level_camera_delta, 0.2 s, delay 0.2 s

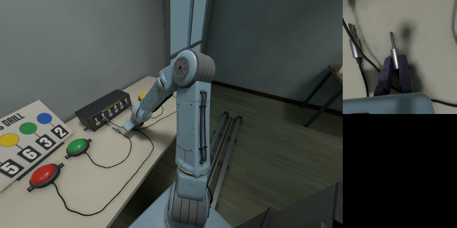R -229 542 531, -49 80 34, 56 -1 83, 13. Base. Camera 557, 0 65 76, 100 0 0

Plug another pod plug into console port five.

R497480509500499500487 B500500500
